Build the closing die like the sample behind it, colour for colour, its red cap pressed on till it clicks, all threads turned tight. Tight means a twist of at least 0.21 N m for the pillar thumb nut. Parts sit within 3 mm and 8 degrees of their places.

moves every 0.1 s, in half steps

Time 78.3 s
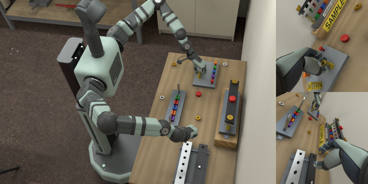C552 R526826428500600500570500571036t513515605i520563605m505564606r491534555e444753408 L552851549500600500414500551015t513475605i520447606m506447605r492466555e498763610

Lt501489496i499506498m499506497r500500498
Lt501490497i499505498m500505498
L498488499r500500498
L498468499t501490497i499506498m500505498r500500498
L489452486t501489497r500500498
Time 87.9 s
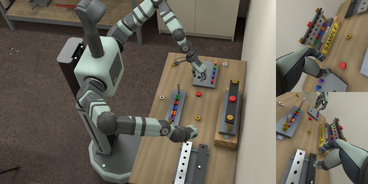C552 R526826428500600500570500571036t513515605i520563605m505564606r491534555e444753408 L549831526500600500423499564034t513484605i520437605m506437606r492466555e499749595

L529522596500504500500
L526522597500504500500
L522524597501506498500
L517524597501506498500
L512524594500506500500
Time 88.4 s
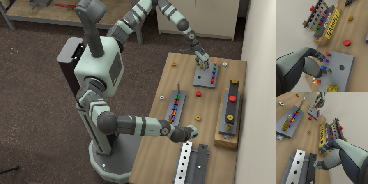C552 R526826428500600500570500571036t513515605i520563605m505564606r491534555e444753408 L556838552500600500427500568034t513484605i520437605m506437606r492466555e493757613

L509524588500506500500
L505520568501506498500
L502512544501506498500
L500504522500502500500
L497500505
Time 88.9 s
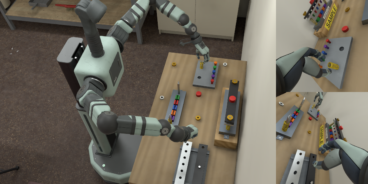C552 R526826429500600500570500571036t513515605i520563605m505564606r491534555e444753408 L558843568500600500430500572034t513484605i520437605m506437606r492466555e489761620

hold
hold
hold
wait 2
L496498498
hold
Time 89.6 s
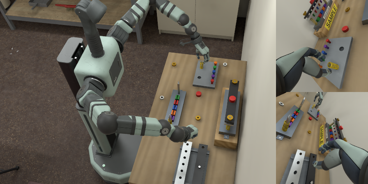C552 R526826429500600500570500571036t513515605i520563605m505564606r491534555e444753408 L558843568500600500430500571034t513484605i520437605m506437606r492466555e489761620

L496498498
hold
hold
L498518499
L500538500e514522494
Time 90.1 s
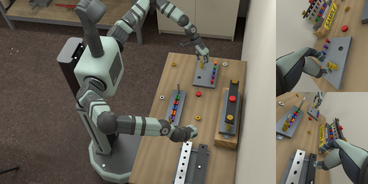C552 R526826429500600500570500571036t513515605i520563605m505564606r491534555e444753408 L557846568500600500430500571034t513484605i520437605m506437606r492466555e489762620

L500540500
L499532502
L498516499
L496504500
hold
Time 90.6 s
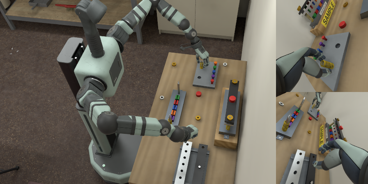C552 R526826429500600500570500571036t513515605i520563605m505564606r491534555e444753408 L558852568500600500430500571034t513484605i520437605m506437606r492466555e491766619

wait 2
Lt500497500i500502500m500503500
Lt500494500i500505500m500506500
Li500509500
Lt500495500i500505500m500506500
Lt500495500i500506500m500506500
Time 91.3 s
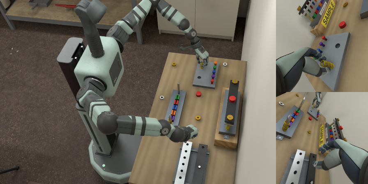C552 R526826429500600500570500571036t513515605i520563605m505564606r491534555e444753408 L558852568500600500430500571022t513479605i520444605m506443606r492466555e491766619

Lt500495500
Lt500498499i500502499m500502499
Lt500494498i499504499m500504498r500500499
L498496499t500489496i499506498m499506497r500500497
L498478499t501488497
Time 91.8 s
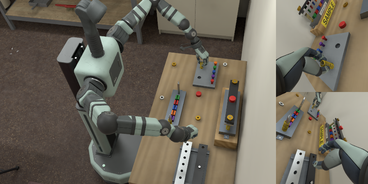C552 R526826429500600500570500571036t513515605i520563605m505564606r491534555e444753408 L558852568500600500430500571015t513475604i520447605m506447605r492466555e491765619

L495454497m499506498
L481438481t500493498i500504499m500504498r500500498
L467432460r500500498
L455434443r500500498
L446442434t500492498r500500498
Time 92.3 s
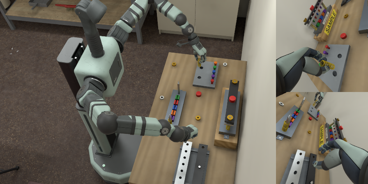C552 R526826429500600500570500571036t513515605i520563605m505564606r491534555e444753408 L552836560500600500430500571014t513474604i520448605m505447605r492466551e487758620

L444448430e498470486
L444452430t501491498m500505499r500500498
L442454429t501489497i499504499m500506498r500499498
L441456427i499505499
L439458426499502502500t501490497
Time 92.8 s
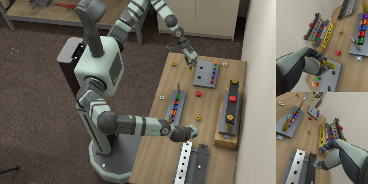C552 R526826429500600500570500571036t513515605i520563605m505564606r491534555e444753408 L536823540501600500430500571013t513474604i520448605m505447605r492465548e487747614

L439462426t501491497r500499499
L441468427i499504498m500505498
L443472432t501492498i499503499
L457484448t501493498r500499499
L472496467t501491498i499504499
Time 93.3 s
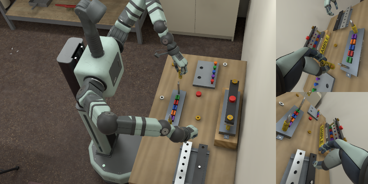C552 R526826428500600500570500571036t513515605i520563605m505564606r491534555e444753408 L522815522500600501430500572014t513474604i520448605m505447605r492464547e487735599

L485502485t500492498i499504499
L495500497t500494499i499503499m500503499
L498498504498500499500r500500501
L498498504
Lt500494498i500502499
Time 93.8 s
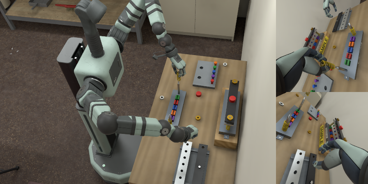C552 R526826428500600500570500571036t513515605i520563605m505564606r491534555e444753408 L520816520500600500430500572014t513475604i520448605m505447605r492464547e487734597

Lt500495498r500501501
hold
hold
Lt500493499i499503500m500504499
Lt500492498i499503499r500500499
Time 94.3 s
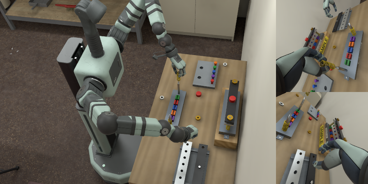C552 R526826428500600500570500571036t513515605i520563605m505564606r491534555e444753408 L520816520500600500430500572015t513475604i520448605m505447605r492465548e487734597

Lr500499499
L499500502i499504499
Lt500493498
hold
Li500503499
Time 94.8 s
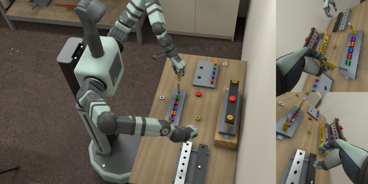C552 R526826428500600500570500571036t513515605i520563605m505564606r491534555e444753408 L520816520500600500430500572014t513474604i520448605m506447606r492464547e487735597

Lt500494499
L497500501502500501500
L497502501503500504500r500501501
L498510499503500504500m500503499
L497518501t501495499i499502500
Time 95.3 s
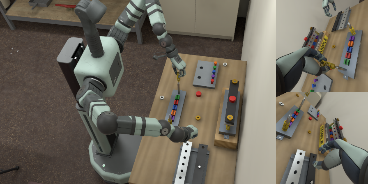C552 R526826428500600500570500571036t513515605i520563605m505564606r491534555e444753408 L520817520498600502430498572014t513475604i520449605m506447605r492464548e488735596

L497520501i499501500r500500501
L497520501t501496499r500500501
L496520503m500502499r500500502
L498520504t500496499r500501502e515516497
L499520502i500502499e516516495
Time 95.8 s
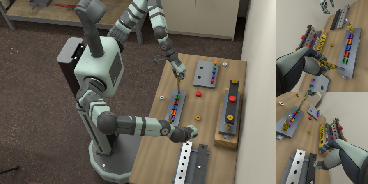C552 R526826428500600500570500571036t513515605i520563605m505564606r491534555e444753408 L520823520498600502430497572015t513475605i519448605m506447605r492465550e491737595

L499520502e514514494
L497528501e516516490
L497538501e522522489
L499548502t500495499e525528486
L499558502m500503499e530534486
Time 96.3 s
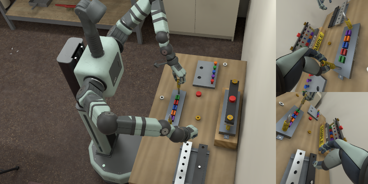C552 R526826428500600500570500571036t513515605i520563605m505564606r491534555e444753408 L520833520498600502430498572015t513475605i520448605m506447605r492465550e496742593

L498558504e529538483
L499552502r500500499e527536487
L499540502e520528488
L498528504e514522491
L499518502e510518498
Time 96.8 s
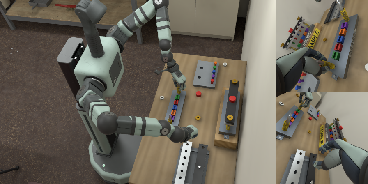C552 R526826428500600500570500571036t513515605i520563605m505564606r491534555e444753408 L520845520498600502430498572015t513476605i520448605m506447605r492465550e502750590

L499510502e506512497
Le504506497
hold
Lt499493498
Li500502499r500499500
Lr500499499
Rt500499500i500502500 Lt500493498
Rt500494501i500508501m500504500r500499504
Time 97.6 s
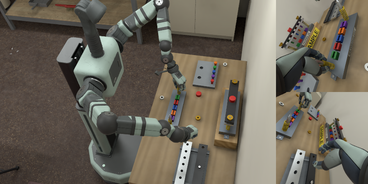C552 R526826428500600500570500571036t513515605i520564605m505564606r491534555e444753408 L520847520498600502430498572014t513475604i520448604m506448605r492465549e503751590

Rt500486501i499515501m499512501r500501522
Rt500482500i498522499m499520500r498523543
Rt500482498i498516498m498517500r498547543
Rt500486498m499514499r497549526
Ri500505499m499508499r500534507
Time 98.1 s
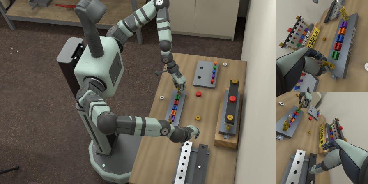C552 R526826428500600500570500571079t512494604i518586605m504585606r489571604e444753408 L520847520498600502430498572014t513475604i520448604m506448605r492464549e503751590

Rr501514499
Ri500502500r501510498
Lt500491498i499503500m499504499r500500499
Lt500488496i499504499m499505498
R499500502500502500500t500506501i500498501m500499500r500498500 Lt500491498i499503500m500504499
